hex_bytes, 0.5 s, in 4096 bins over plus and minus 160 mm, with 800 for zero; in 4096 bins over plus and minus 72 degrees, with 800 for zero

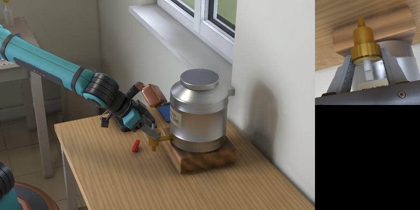R -16 878 1394, 68 72 13, -18 0 98, 42. Camera 1843, 0 49 87, 100 1 0

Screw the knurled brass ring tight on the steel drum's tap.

8057EF81A9E28019E6B3D
